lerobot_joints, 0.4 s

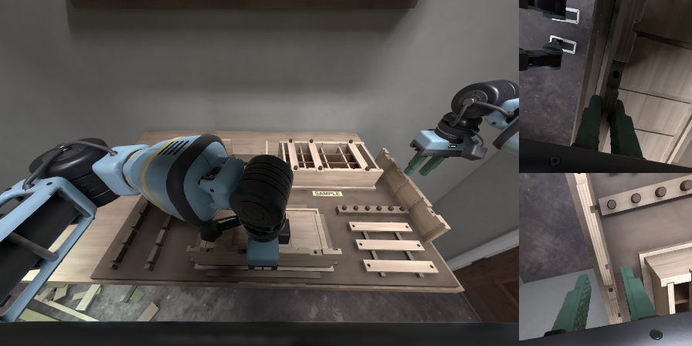R joints 121 62 -99 81 -85 90 20, 533 -461 1015, 1 1 -100, 2 100 1, 34. L joints 105 12 -84 121 87 -96 -163, 311 -8 987, 0 -2 -100, 100 -2 0, 12. Torso joints 451. Base. Head 0 45. Camera 169 0 1369, 71 0 -71, 0 -100 0
{"right_j1.pos": 121.3, "right_j2.pos": 61.9, "right_j3.pos": -98.9, "right_j4.pos": 80.6, "right_j5.pos": -84.9, "right_j6.pos": 90.2, "right_j7.pos": 19.7, "right_grip.pos": 31, "left_j1.pos": 105.4, "left_j2.pos": 12.5, "left_j3.pos": -83.9, "left_j4.pos": 121.2, "left_j5.pos": 87.3, "left_j6.pos": -96.1, "left_j7.pos": -163.1, "left_grip.pos": 11, "t1.pos": 451.3, "forward.pos": 0.0, "left.pos": 0.0, "turn_left.pos": 0.0, "pan.pos": 0.1, "tilt.pos": 44.9}

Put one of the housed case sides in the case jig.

{"right_j1.pos": 121.3, "right_j2.pos": 61.9, "right_j3.pos": -98.9, "right_j4.pos": 80.6, "right_j5.pos": -84.9, "right_j6.pos": 90.2, "right_j7.pos": 19.7, "right_grip.pos": 31, "left_j1.pos": 105.0, "left_j2.pos": 12.5, "left_j3.pos": -84.1, "left_j4.pos": 121.0, "left_j5.pos": 87.0, "left_j6.pos": -95.9, "left_j7.pos": -163.4, "left_grip.pos": 0, "t1.pos": 451.4, "forward.pos": 0.0, "left.pos": -0.1, "turn_left.pos": 0.0, "pan.pos": 0.2, "tilt.pos": 44.8}
